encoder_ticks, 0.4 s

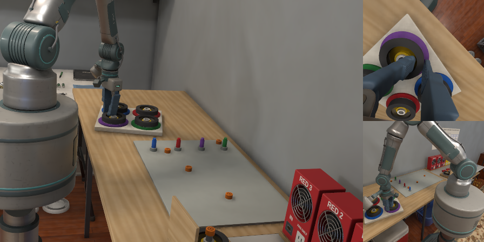R joints -52 44 116 2 19 27, 324 405 47, 0 0 -100, -40 92 0, 21. Torso joints 269. Base. Camera 40 -1373 676, 30 89 -33, 95 -28 11
1452,2550,3363,2072,2265,2355,21,269,0,0,2048

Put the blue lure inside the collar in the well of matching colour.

1453,2506,3373,2069,2297,2357,21,269,0,0,2048
